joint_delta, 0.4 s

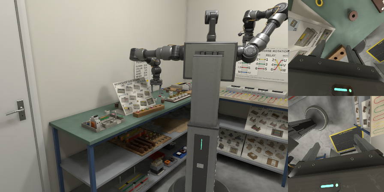R joints -30 147 61 115 -77 47 100, 420 -259 531, 0 0 -100, 90 -44 0, 110. L joints 69 85 -92 122 -71 -14 -49, 307 504 137, 0 0 -100, 10 -99 0, 66. Torso joints 900. Base. Camera -1636 -154 635, 90 36 -25, 37 -93 -1

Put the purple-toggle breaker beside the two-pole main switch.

R499498501505502498504500 L544499448500510498500500 T502 B629494443
